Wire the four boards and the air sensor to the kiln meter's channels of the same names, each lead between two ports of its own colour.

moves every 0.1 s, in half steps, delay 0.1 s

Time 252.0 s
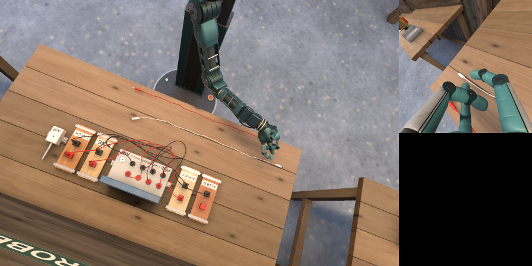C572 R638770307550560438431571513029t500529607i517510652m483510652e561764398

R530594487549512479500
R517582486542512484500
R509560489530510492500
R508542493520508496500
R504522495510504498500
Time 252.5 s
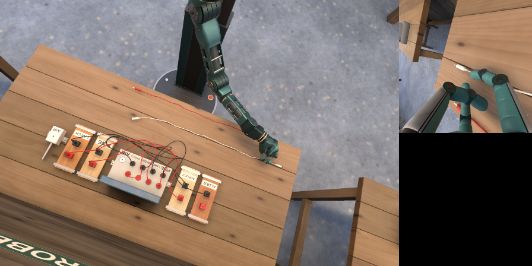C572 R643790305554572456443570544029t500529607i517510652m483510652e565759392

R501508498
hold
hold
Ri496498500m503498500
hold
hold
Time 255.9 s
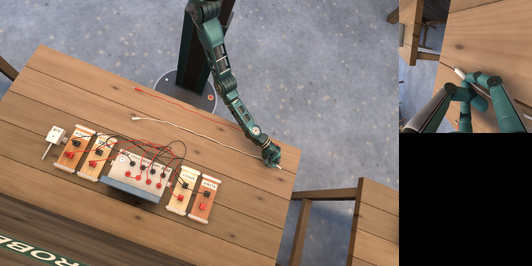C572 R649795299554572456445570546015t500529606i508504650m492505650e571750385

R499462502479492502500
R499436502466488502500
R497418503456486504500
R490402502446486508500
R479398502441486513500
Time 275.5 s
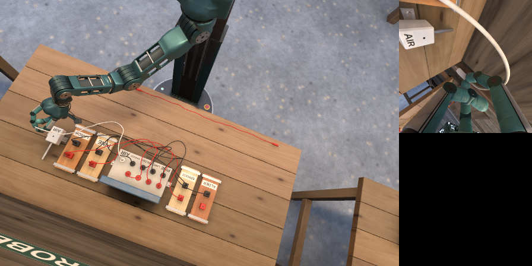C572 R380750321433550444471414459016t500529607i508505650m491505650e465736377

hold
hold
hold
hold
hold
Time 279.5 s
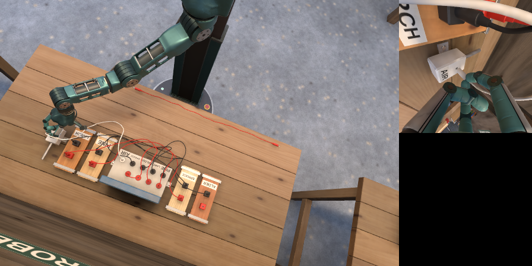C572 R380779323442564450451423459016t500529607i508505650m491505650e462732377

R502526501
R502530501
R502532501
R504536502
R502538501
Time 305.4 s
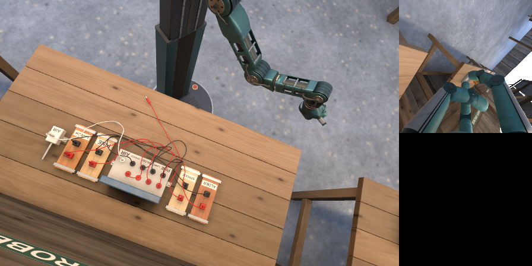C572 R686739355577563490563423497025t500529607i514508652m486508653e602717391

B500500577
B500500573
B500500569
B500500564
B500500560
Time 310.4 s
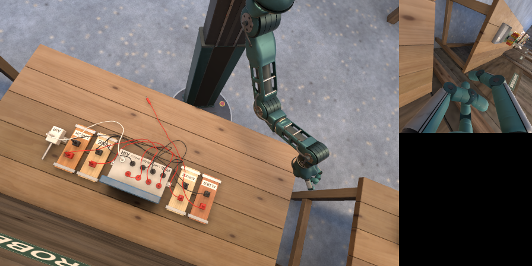C572 R656739269559563449551423462025t500530607i514508652m486508653e603717345

R502500501 B500500429
B500500433
R502500501 B500500437
B500500442
B500500448
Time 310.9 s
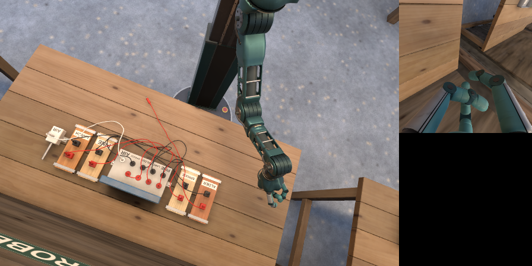C572 R615739253543563436539423451025t500529607i514508652m486508653e584717339

R502500501 B500500455
B500500461
B500500467
R502500501 B500500473
B500500480
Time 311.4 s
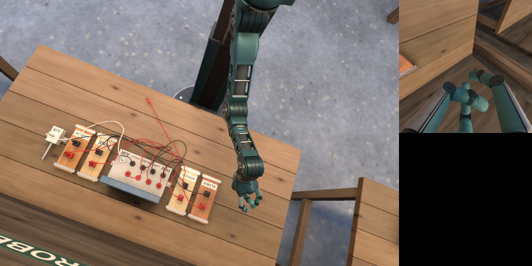C572 R587739248532563429531422445025t500530607i514508652m486508653e571717339

R502500501500498500500 B500500487
B500500494
hold
hold
R487500518495500502500
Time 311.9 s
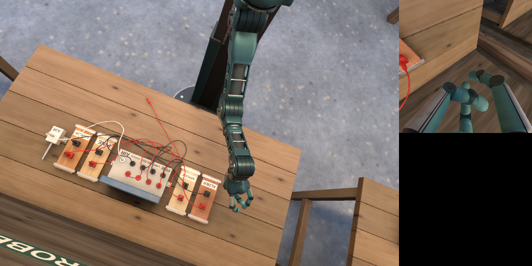C572 R580739248530563428529422444025t500530607i514508652m486508653e567717339

R470502541489500504500
R450508565483502512500
R436512583482504520500
R426516598485504528500
R421518605489504533500
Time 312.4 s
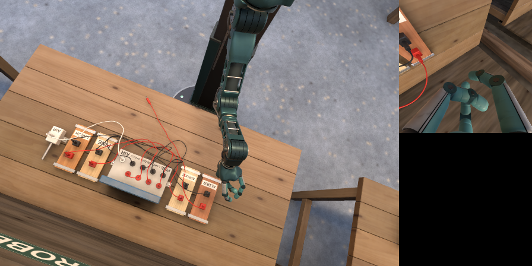C572 R571740260524558422535420452025t500529607i514508652m486508653e565728353

R420520608494506537500
R418520607500508539500
R417520609506508540500
R415520608513508539500
R416520607517510539500
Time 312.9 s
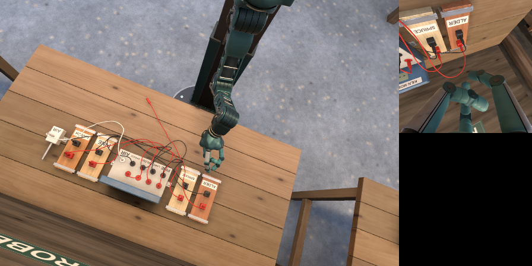C572 R549745289501559419557433452025t500530607i514508652m486508653e564740379

R416520607524510539500
R419520606528512539500
R419520606533514537500
R417520605539516535500
R417520605543518531500
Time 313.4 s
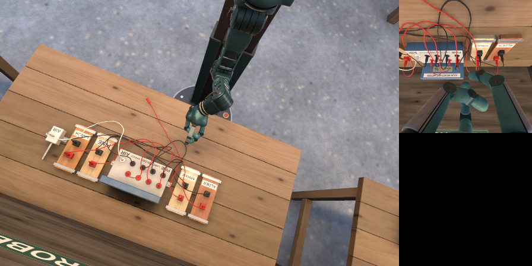C572 R526750318472571435569468435025t500530607i514508652m486508653e566742397

R415520604547520528500
R416522602551524523500
R417524600555528519500
R417524599558530513500
R419528595560532508500
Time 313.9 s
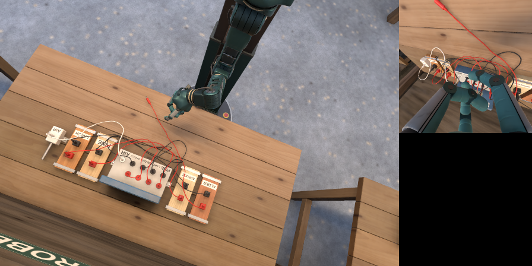C572 R502757350445581482556519419025t500530607i514508652m486508653e567742400

R424532588561534502500
R430536580562532493500
R436538572559530487500
R449538554551522484500
R464534536543516482500
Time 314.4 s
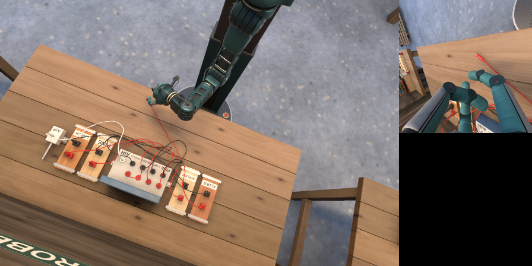C572 R484766374452578540537559428025t500529607i514508652m486508653e557741388

R478526523531510486500
R487518514520506489500
R495510506
R497502501503500499500
R500500500
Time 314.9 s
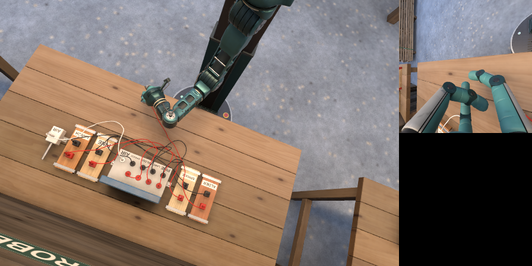C572 R480771379463572559539569439025t500530607i514508652m486508653e552739384

hold
hold
R500510500e502510501
R500524500e502526501
R500540500e500540500
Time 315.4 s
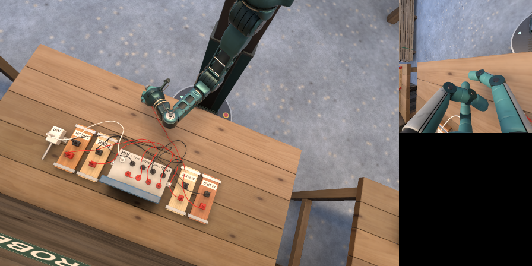C572 R480773379463572558539569439025t500530607i514508652m486508653e552742384

R500550500e500544500
R500554500e500544500
R500548500e500542500
R501542498e500542500
R501538498e500542500
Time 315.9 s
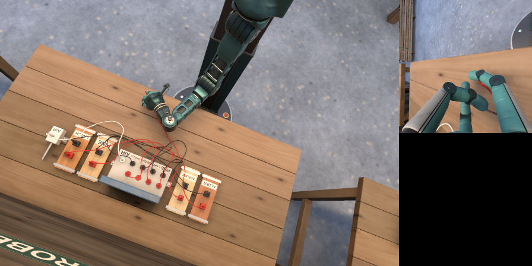C572 R480786379463572559539570439025t500530607i514508652m486508653e552753384

R500528500e502542501
hold
hold
hold
hold
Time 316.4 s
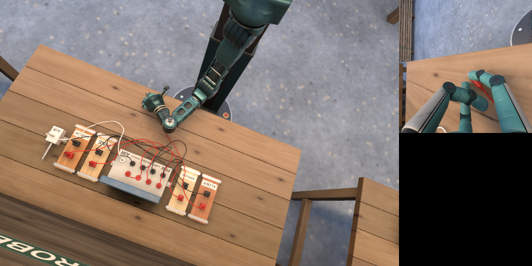C572 R480789379463572558539569439025t500530607i514508652m486508653e552759384

hold
R511494485500496500500
R520490470499490502500
R529492461499478502500
R532500460500470500500
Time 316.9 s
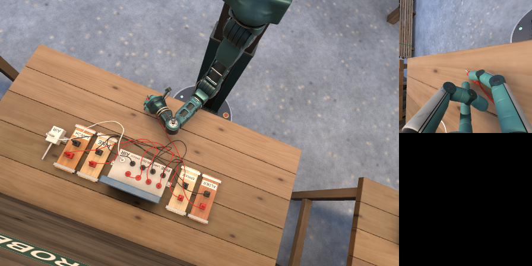C572 R483788374457572555543570443025t500530607i514508652m486508653e555759385

R527508464501478498500
R520512472
R510508483
hold
hold
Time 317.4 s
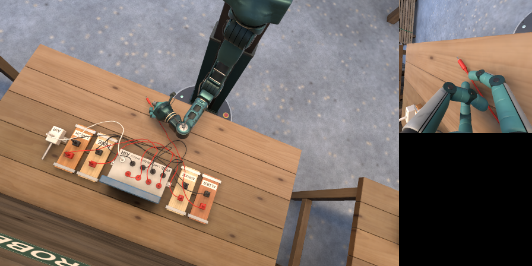C572 R488790367453572551549570447025t500530607i514508652m486508653e558759385

R499500502
hold
hold
R489506515500498500500
R479510528
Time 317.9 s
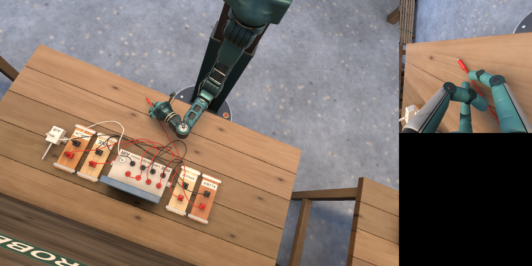C572 R487790368453572551549569447025t500529607i514508652m486508653e558759385

R479514528
R485516519
R491520511
R497520503
R498512499
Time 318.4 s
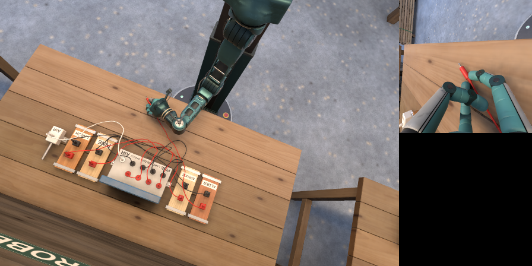C572 R483794373452572551549570448023t500530607i513507652m487507652e558760388

Ri501501501
Ri503502502m497502502
Ri505503503m496503502
Ri492496498m508495498
Rt500500498i483490488m518490488
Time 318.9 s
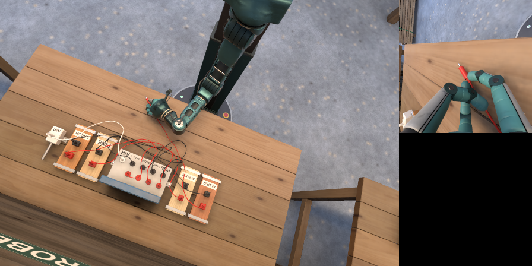C572 R483794373452572550549570448021t500529607i511507652m488507652e558760388

Ri484491489m516490489
Ri488494491m512494491
Ri489494493m511495493
Rt500500501i489495494m510495494
Ri490495494m510495494
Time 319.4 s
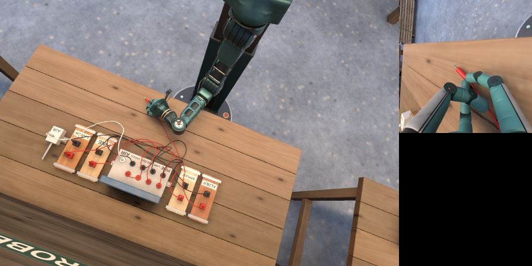C572 R483795373452572550549569448016t500530605i508505649m492505649e558760388

hold
hold
hold
R500484500496500500500
R501464503489502504500
R501452503477504512500
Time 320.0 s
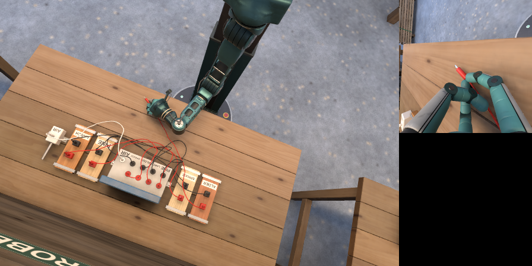C572 R483794373452573550549569447016t500529606i508505650m492505649e558760388

R501450503463506518500
R500444504452506524500
R502440505446508526500
R503434503443510524500
R503432499443508524500
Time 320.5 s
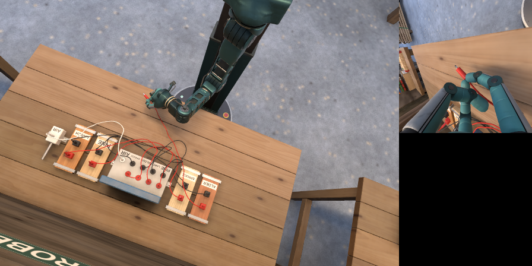C572 R483778373440577522534549420016t500530606i508505650m492505649e564761396

R500434487443506524500
R500436471442504522500
R497442448440500516500
R496452428439498514500
R495460410437498508500
